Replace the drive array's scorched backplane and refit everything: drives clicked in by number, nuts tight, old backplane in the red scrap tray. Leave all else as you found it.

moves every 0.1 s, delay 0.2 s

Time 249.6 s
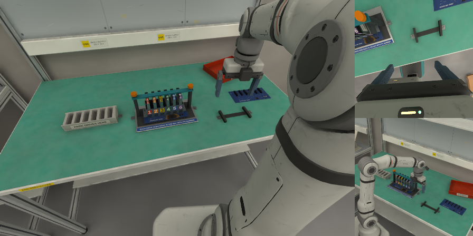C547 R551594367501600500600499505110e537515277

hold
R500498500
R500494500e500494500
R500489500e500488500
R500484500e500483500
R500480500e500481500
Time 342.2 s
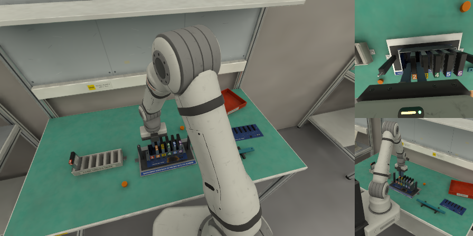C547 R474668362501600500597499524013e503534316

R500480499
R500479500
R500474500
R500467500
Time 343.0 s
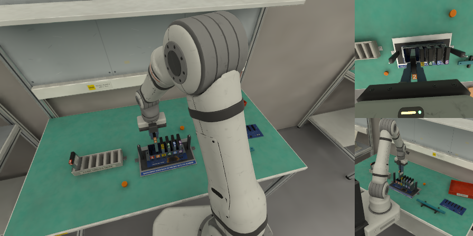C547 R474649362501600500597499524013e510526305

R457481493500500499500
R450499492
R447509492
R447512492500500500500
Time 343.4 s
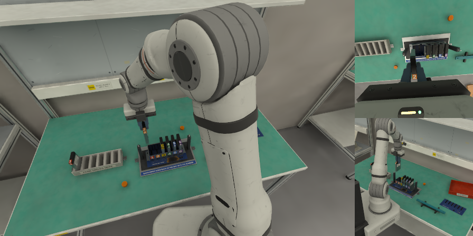C547 R462633361502600500597498524013e509523299

R448512492
R448512492501500499500
R448512492
R447512491
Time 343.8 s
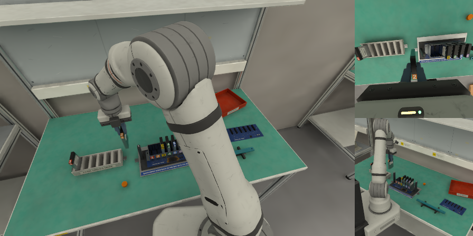C547 R439638357503600500597497524013e496530303

R447511491500500500500
R448511492
R448512492
R448513492500500500500
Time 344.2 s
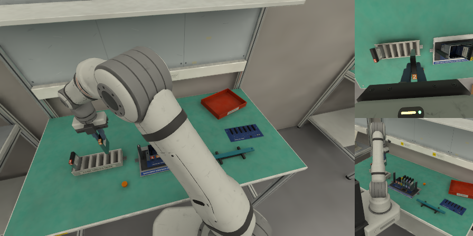C547 R416643353504600501597496524013e480540305

R452518492
R458525493
R474528496500500500500
R490526499
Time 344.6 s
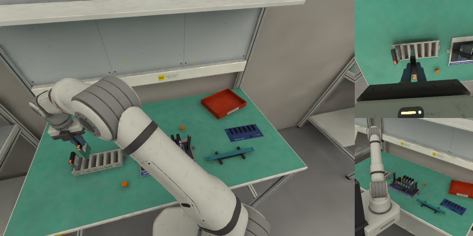C547 R394650350505600501597495524013e465554306

R499515501
hold
hold
hold
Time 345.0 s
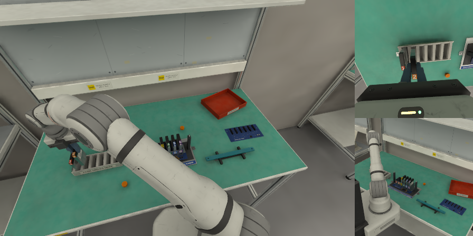C547 R387660349505600501597495524013e459564307

R500499500
R500504499
R501512499
R501520500
R500525500500500499500
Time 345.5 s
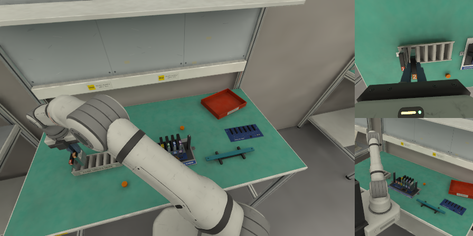C547 R387662349505600501597495524013e459564308

R499523500
R499516499
R499507500
hold
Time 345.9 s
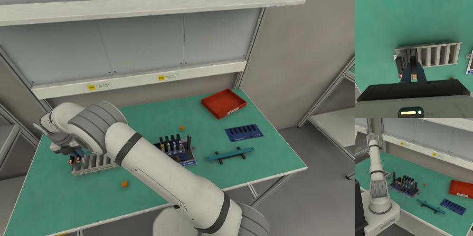C547 R387672349506600501597494524013e456569309

R499501500
R499501500500500501500
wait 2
R499501500500500501510
R499501500500500501506
hold
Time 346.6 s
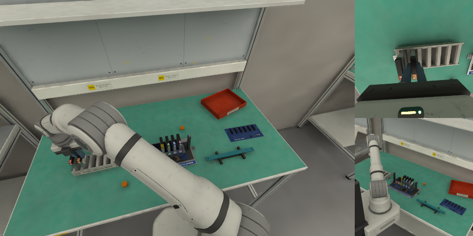C547 R387673349506600501597494524013e455570309

hold
R500494500
R500482500
R500469500
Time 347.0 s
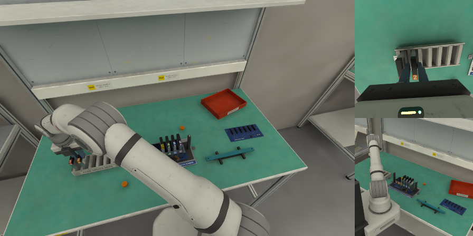C547 R387673349506600501597494524019e456570309

R501456500
R511454501
R527462504
R541478507
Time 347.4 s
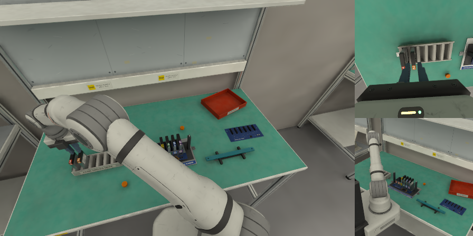C547 R387658349505600501597495524019e459564307

R548493508500500501500
R551503508
R552506509
R552507509500500500500
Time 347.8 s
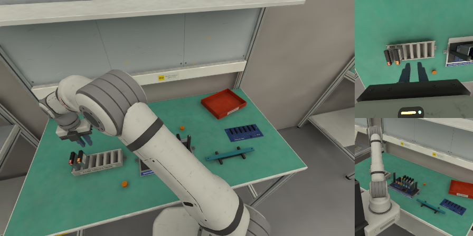C547 R405650352504600501597496524019e470549306

R552507509
R552507509500500500500
R552507509499500501500
R552507509
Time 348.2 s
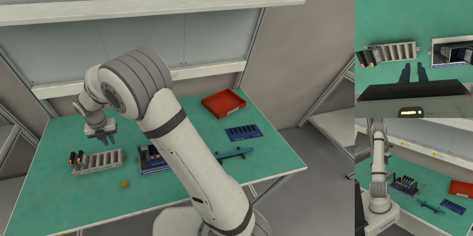C547 R428653356503600501597496524019e482540307

R552506509500500500500
R552506508
R552507508500500500500
R551507509
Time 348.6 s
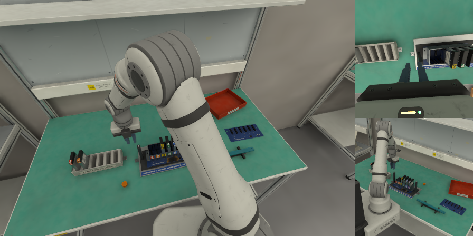C547 R453657360502600500597498524019e496533310

R551507509500500500500
R546506508
R536504506500500500500
R522503504
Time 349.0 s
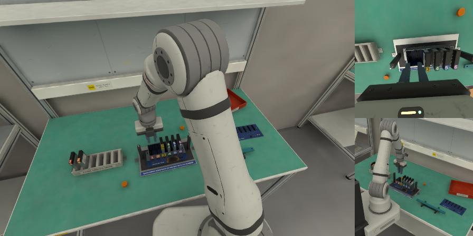C547 R473660363501600500597499524019e504530311

R509501502
R502500500500500500500
hold
hold
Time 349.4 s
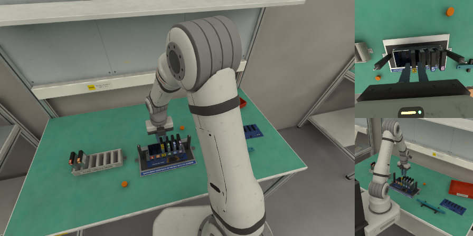C547 R481661364501600500597499525019e509529313

R499505499
R499510499
R499516499
R500519500
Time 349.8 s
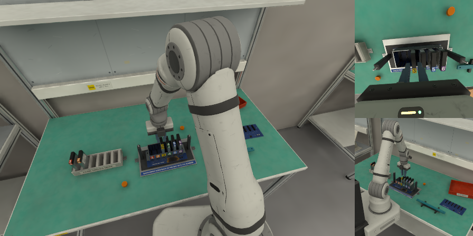C547 R481662364501600500597499525019e509530313

R500513500
R500505500
hold
R500499500500500500481
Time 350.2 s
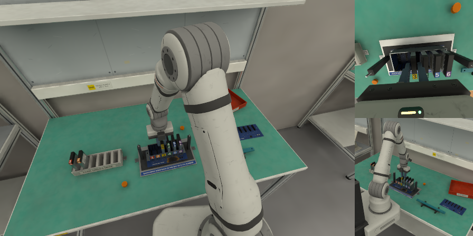C547 R481668364501600500597499525019e507533317

hold
hold
hold
hold
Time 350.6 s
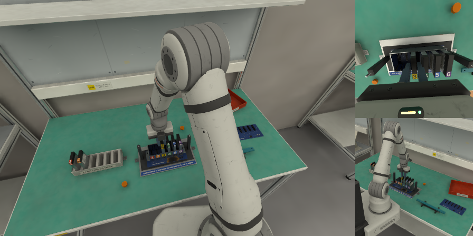C547 R481668364501600500597499525013e506533317

hold
R499499500
R499493499
R499486499
R500481499
R500479500
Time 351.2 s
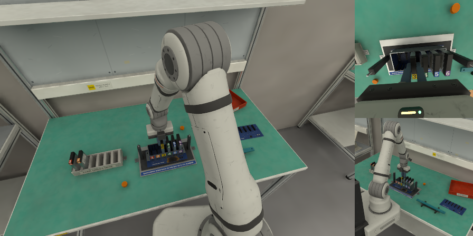C547 R481666364501600500597499525013e507532316

R500473500
R500465499
R498455499
R493450498
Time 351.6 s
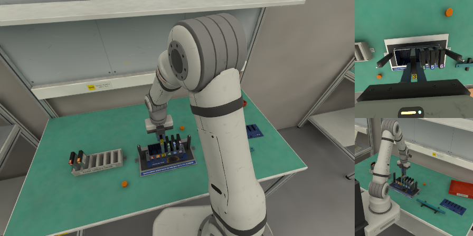C547 R481656364501600500597499525013e510528311

R479456496
R464467494
R452484493500500499500
R447497492
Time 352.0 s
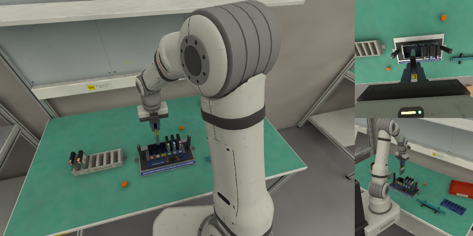C547 R474637363501600500597499524013e514522300

R446504491
R446505491501500500500
R446505491501500499500
R445505491
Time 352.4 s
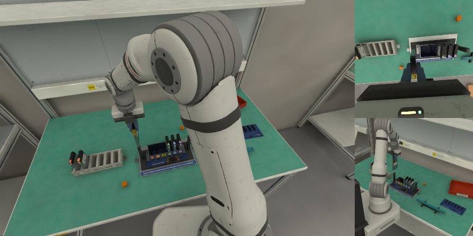C547 R452635359502600500597498524013e505525300

R445505492
R446504492500500500500
R446504491
R446506491500500500500
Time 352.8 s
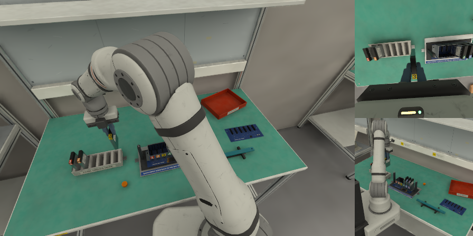C547 R428638356504600501597496524013e491532303

R447510491500500500500
R451516492500500500500
R462530495
R476542497500500500500
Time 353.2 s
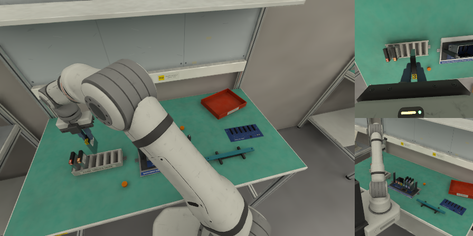C547 R404641352505600501597495524013e476544305

R489540499
R498531500
R502516500
hold
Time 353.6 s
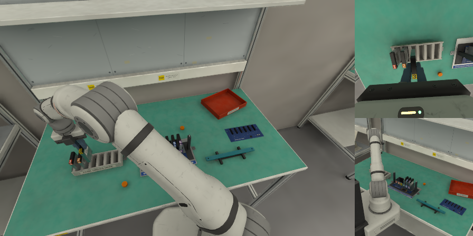C547 R395657351505600501597495524013e465556307

hold
hold
hold
hold
hold
